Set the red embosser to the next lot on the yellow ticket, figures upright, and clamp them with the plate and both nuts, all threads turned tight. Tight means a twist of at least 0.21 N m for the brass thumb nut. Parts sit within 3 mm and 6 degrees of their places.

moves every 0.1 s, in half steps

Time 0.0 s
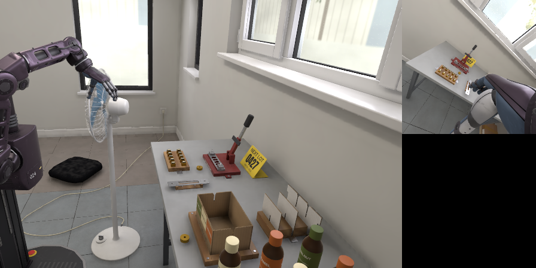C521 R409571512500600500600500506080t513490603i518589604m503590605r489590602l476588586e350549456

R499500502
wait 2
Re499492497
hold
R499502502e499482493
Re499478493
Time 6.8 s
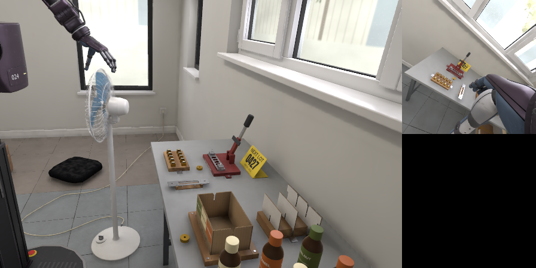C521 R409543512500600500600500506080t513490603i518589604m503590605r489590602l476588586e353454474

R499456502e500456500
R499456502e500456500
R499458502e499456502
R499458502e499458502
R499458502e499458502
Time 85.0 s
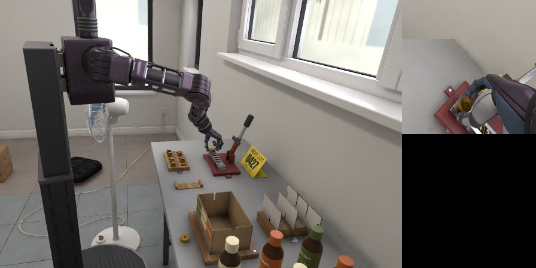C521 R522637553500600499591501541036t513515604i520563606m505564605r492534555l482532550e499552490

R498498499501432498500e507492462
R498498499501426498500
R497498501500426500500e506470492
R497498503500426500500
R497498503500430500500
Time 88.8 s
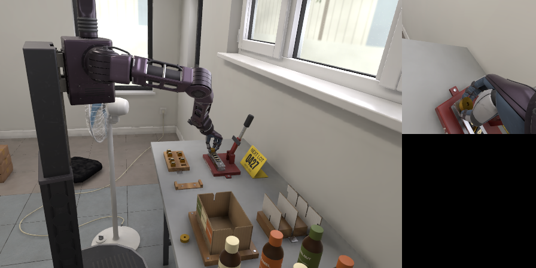C521 R522638553500600499583500556019t508523604i522553605m505555605r492533549l482533544e500549490

R500498500501552498500t512532486r499501499l500501499
R498498499500552500500
R498498499500552500500
R497498501500552500500t513533485i495482493m501486493r500501499l500501500
R497498503498548499500
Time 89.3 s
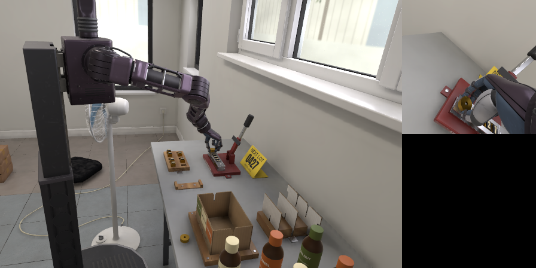C521 R522638552499600500599501514017t507523604i522553605m504552605r491534547l482535543e498555493

R497498503498532499500
hold
Rt516533484i497481492r500501500
hold
hold
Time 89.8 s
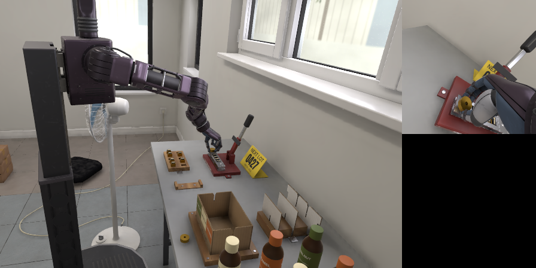C521 R522638552500600499600500500017t508523604i521554605m505553605r492536547l482535543e497556496

Rt509518495i498490497m500493497
Rt499500500i499500500m500499500r500499500
R496496505t500498500i499502500m500502500
R497494503500496500500t500496500i499504500m500503500
R497494503500480500500t503491500i500509500m500509500r500500501l500500501
R497496501500458500500t505492500i499509499m500510499r500498503l500500503
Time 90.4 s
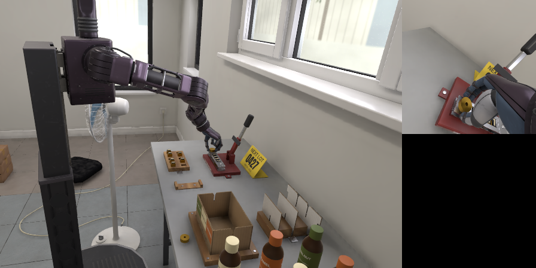C521 R522637553500600499600500506028t507518604i520559606m505558605r492535547l482535543e497556495

R498498499500436500500t505496501i500505500m500508500r500499505l500499503e514478462
R498498499500422500500m500502500l501498505
R498498499500414500500t502502500i500499500r500500502l501498503
R498500499500416500500r500500502l500499502e508488456
R498498499502428501500l500500502
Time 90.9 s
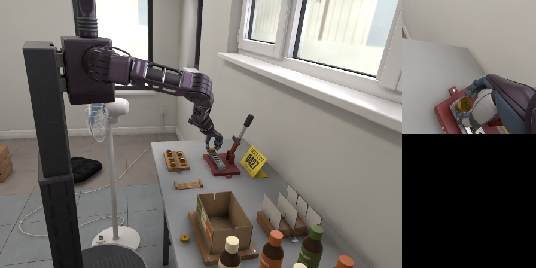C521 R522637553500600499575501566036t512515604i520563605m505564605r492533553l482533548e500551485

R497498501502446501500r500500502e503492482
R497498501500468500500
R497498501500486500500r500500502
hold
hold
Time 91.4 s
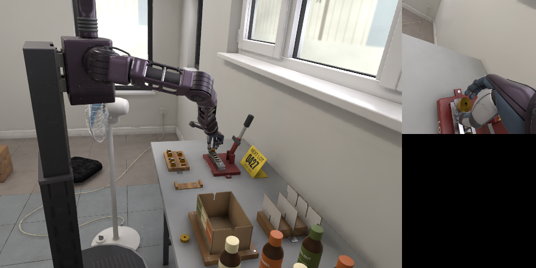C521 R522637553500600500554500584036t512515604i520563605m505564605r492533556l482533550e501549483

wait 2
R498502499t500504500i500495500m500495500
R498504499
Rt500504500i500495500
R497502501501500498500t500503500i500495500m500495500
Rt500503500i500495500
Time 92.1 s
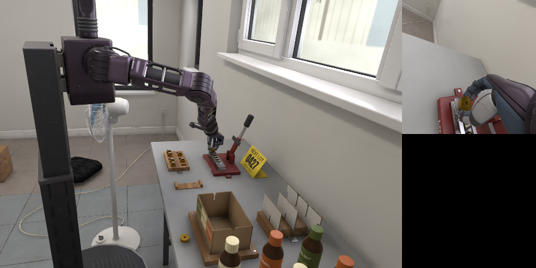C521 R522638553500600500554500584026t513519604i520558605m505559605r492533556l482533550e500550483

R497500501500504500500t500503500i500499500m500496500
R497498501500514500500t500499500m500495500
R497498501500526500500
R497500501500534500500t501507499i499495499m500498499r500500499
R496500500500536500500t502521494i498489497m500492496r500500498l500500498
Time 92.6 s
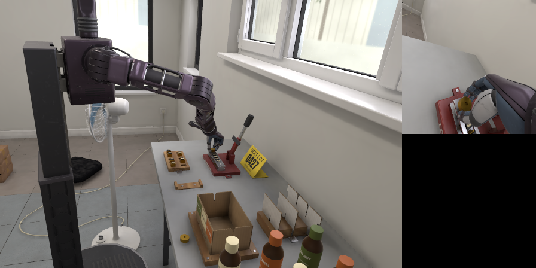C521 R522638553500600500567500574023t512519604i520556605m505555606r492533556l482533550e500553482

R496498500500534500500t503530489i498485495m499487493r500500497
R497498501500534500500t505531488i498484495m499485493l501500498
R497498501501534498500t506530487i498482494m499485493r500500498l501500498e496510514
R497498501501534498500t507530487r500500498
R497498503498534499500r500500498l500500498
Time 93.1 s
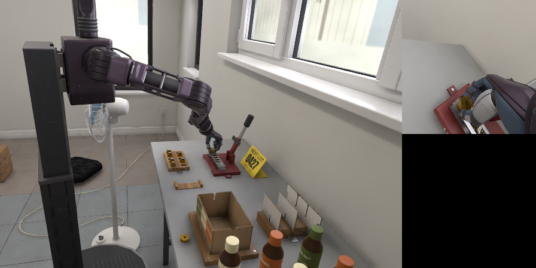C521 R522638552500600500586499550018t509523604i521555605m504553604r492533552l483533547e499557484

R497498503498536499500i496483493m501487494r500500498l500500498
R497498503500536500500
R497498501500536500500t510530487r500500498l500500498
R497498501500534500500
R497498503500534500500
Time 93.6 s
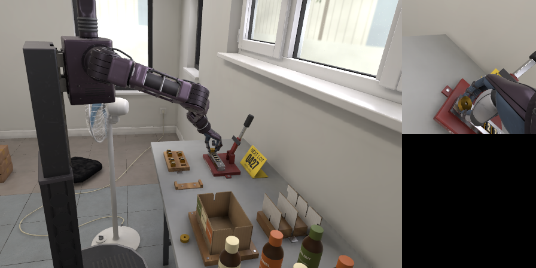C521 R522638552500600500598500521018t508523604i521554605m505553604r492533549l482533544e497560488

R497498503500536500500t511531486r500501499l500501499e493506527
R497498503500534500500
R497498503498522499500
Rt513531486r499501499l500501499
R497498501500502500500
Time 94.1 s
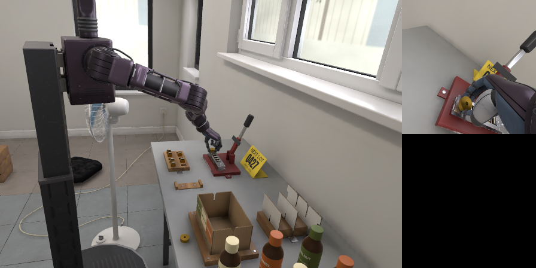C521 R522638552500600499600500499018t507523604i521554605m505554605r492534548l482534543e496562493

hold
hold
Rt508517495i498491497m500493497
Rt499500500i500499500m500499500
R499496502500500500500t500498500i500502500m500502500
R499494502500496500500t500496500i500504500m500504500
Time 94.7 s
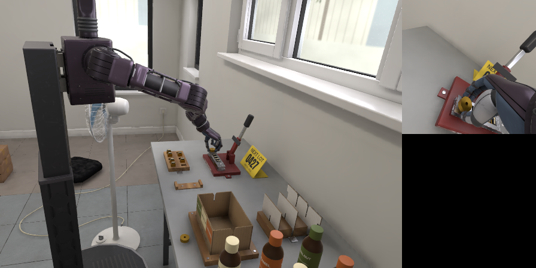C521 R522638553500600500600500500023t507520604i521556605m505556605r491535547l482535543e496562493

R497494501500482500500t502492500i500509500m500509500r500500502l500500501
R497496501500466500500t505493500i499508500m500509500l501498503
R498498499500446500500t504496500i499504500m500505500r500499505l500498504e512484466
R498498499500434500500r500499503l500499502
R497498501500428500500t501501500l501499502e513472464
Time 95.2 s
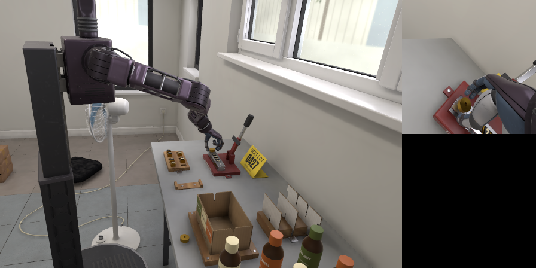C521 R522637553500600499591500540037t511514604i520564605m505564605r491534552l482533546e498558486

R497500501500428500500r500500502l501499502
R497498501500438500500l501499502
R498498499500454500500t501500500
R497498501502474501500r500500502l500500501
R497500501500488500500l500500501
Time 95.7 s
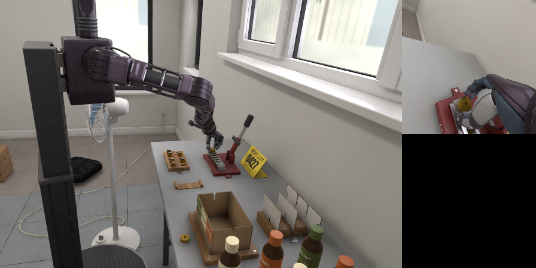C521 R522637553500600500567500574036t512515604i520563605m505564605r492534554l482532549e500554481

hold
R497498501r500500501
Rl500501501
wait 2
R497500501t500504500i500495500m500496500
R497502501502502501500
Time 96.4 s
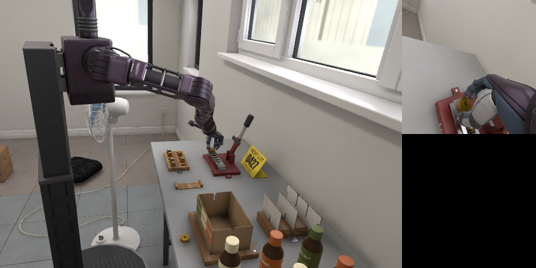C521 R522637553500600499567500575033t512516604i520561605m505562605r492534556l482533550e500553481

Rt500504500i500495500m500495500
R496502500t500503500i500495500m500496500
Rt500503500i500495500m500496500
R497500501500502500500t500503500i500495500m500496500
R497498501500514500500t500503500i500500499m500496500
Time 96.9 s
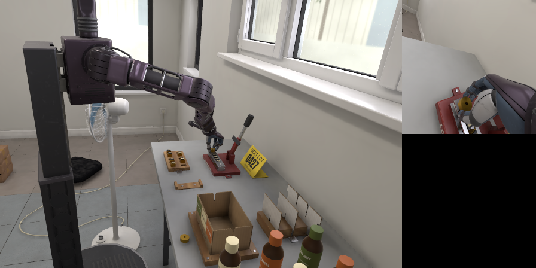C521 R522638553500600500568500573024t513520604i520556606m505556605r492534556l482533550e500554481

R497498501500526500500t500499500m500495500
R496500500500532500500t501507499i499495499m500498499e497510507
R497500501500532500500t502519495i498488497m499491496r500500498l500500498
R496500500498534499500t503524492i498486496m499489494
R496498498498534499500t503524492i498487496m499488495r500500497l501500498
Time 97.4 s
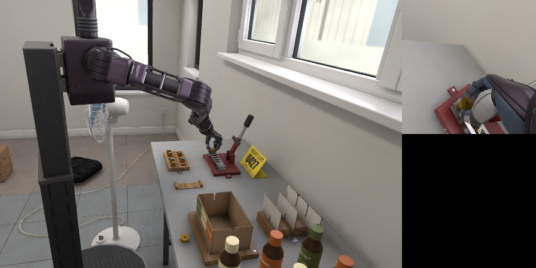C521 R522638553500600500586500551020t511522604i520554605m505555605r492534554l482533548e499557483

R498498499501534498500i498487496l501501498
R498498499501534498500t506525490i497485495m500487494r500500498
R498498499498534499500t508529488i497484494m500486494r500500498l500500498
R498498499498534499500t509530487i497483494m500485493r500500498l500500498e494506524
R499498497500536500500r500500498
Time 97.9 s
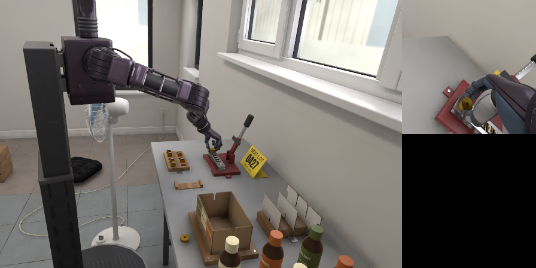C521 R522638553501600500597499524018t507523603i521553605m506555605r492533551l482534546e497560487

R499498497500536500500t512530487r500500498l500500498
R499498497500536500500
R499498497498532499500
R497498497498522499500t514530487m498484493r500501499l500501499
hold
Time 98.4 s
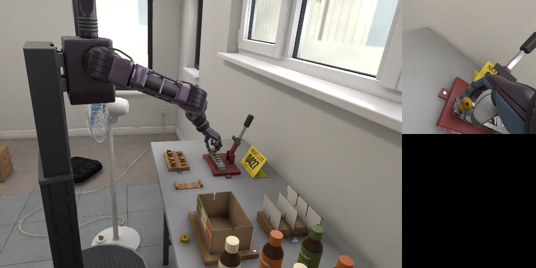C521 R522638553501600500600499500018t507523603i522552605m505556605r492534549l482534544e495563492

Rt515530486i495484493r500501499l500501499
hold
Rt516530487i495483493r500501499
Rt508516496i498490497m501492497
R499500497t499500500i501499500m501500500r500500501
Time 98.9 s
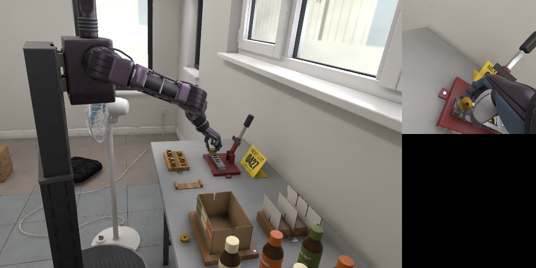C521 R522638553501600500600499500019t508523604i521554605m504555605r492535548l482535543e495563492

R499498497t499498500i501501500m500502500r500499501
R498494499t499497500i500504500m499504500
R498494499500488500500t501492500i500510500m499509500r500500502l500500501
R498496499500468500500t503493500i500510499m501507500r500499502l501498502e510484480
R497498501500446500500t504496500i499506499m502503500r500500505l500498504
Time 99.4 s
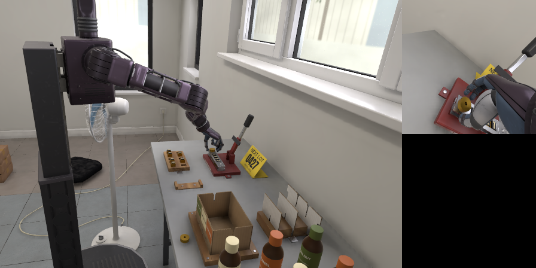C521 R522637553501600500599499514037t509515604i522564605m504564605r492534550l482534544e496561490

R497498501500426500500t504499501i498501500m502500500l500499503
R497498501500424500500r500500503l500500502e513474458
R498498499500436500500r500500502l500500501
R497498501500456500500l500500501
R497498501502478501500r500500502l500500501
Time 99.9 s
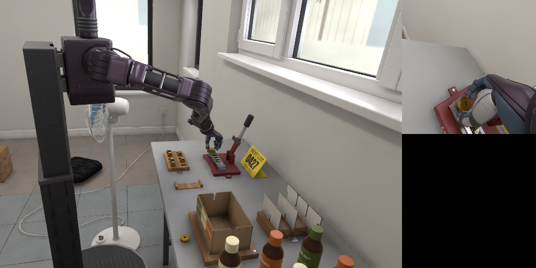C521 R522637553501600500578499562036t512515605i520564605m505564605r492534555l482533548e499556482

R497498501502492501500l501500503
R497500501500498500500
hold
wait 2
R497500501t501506500i500495500m500495500
R497502501499500502500
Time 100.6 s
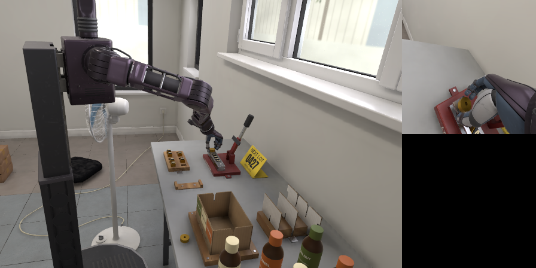C521 R522637553501600500577499564034t512516605i520563606m505563605r492534556l483533550e499556481

Rt500506500i500494500m500495500
Rt500506500i500494500m500495500
R497500501t500505500i500494500m500495500
R497500501501502498500t500500499i500499500m500495500
R497500501500514500500t501508498i499496499m500497499r500500499
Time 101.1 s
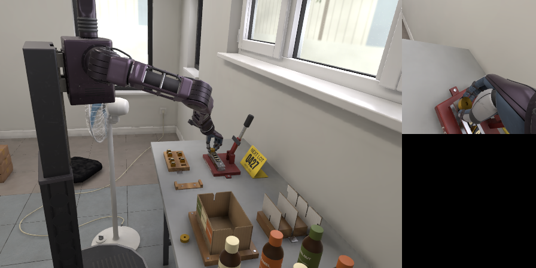C521 R522638553500600500577500563023t512520605i520556606m505556606r492534556l483533550e499556482

R498500499500524500500t502522493i498490497m500492497r500500498l500500498
R497500501498530499500t504533486i498484494m499487493r500500497
R497498501498532499500t505534485i498483494m499485493
R497498501500534500500t506534485i497482494m499484493r500500498l500500498e496506516
R500498500500534500500t508533485r500500498
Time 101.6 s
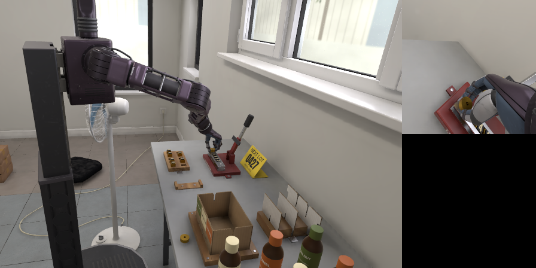C521 R522638553500600500591500542019t508523604i521555605m505556605r492534553l482533548e498559484

R498498499500532500500t510533485r500500498l501500498
R499498497500534500500r500500498l501500498
R499498497498534499500t513533485m499483492r500500498
R497498501498532499500
R497498501500532500500t514533485i498483493m499485493r499500498l500500498
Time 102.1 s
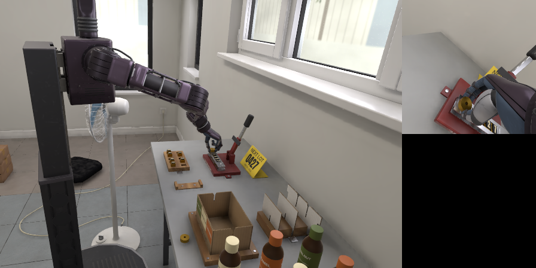C521 R522638553500600500599500514018t506524604i520554606m505554605r492533550l483533545e496562489

R497498501500532500500e494504524
R497498501500522500500t516533484i497483493r500501498
hold
Rt517533484i495483493r500501499l500501499
hold
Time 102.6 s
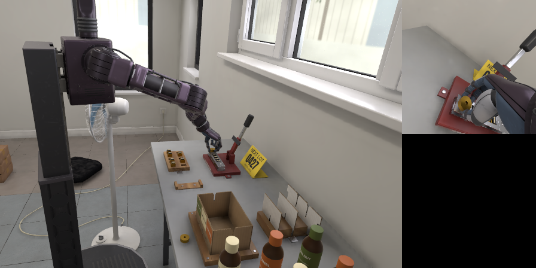C521 R522638552499600500600501499016t506525603i523554605m503553604r492534548l482533544e496562492

Rt518532484i494481492m501487494r499501499
Rt510517495i497490497m501493497r500501500
Rt499500500i501499500m499500500r500500501l500499500
R497496507t498498500i503501500m499504501r500499501
R497494507t498497500i501503500m499506501r500499500
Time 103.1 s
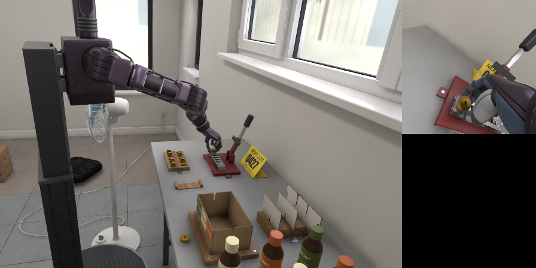C521 R522638552499600500600501499019t506523604i522556606m503553604r492534548l482533543e496562492

R498494506500488500500t502491499i500509499m500511500r500500502l500500501
R497494503501468498500t506491500i499508500m501512500r500499502l501500503
R498498499501444498500t506494500i498505500m502507500r500500505l501500505
R498500499500426500500t504499501i498501500m502501500e514476456
R496500498500424500500t502501501r500499503l500499502
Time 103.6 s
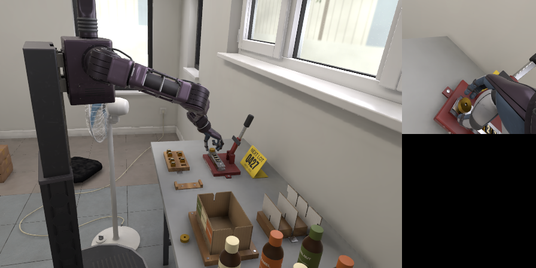C521 R522637553500600500594500534038t511514604i521564605m505565605r492534552l482533548e498559486

R498498499500436500500i499499500r500500502l500500501
R496498500500454500500r500500502l500500502
R497498501500476500500t501500500
hold
hold
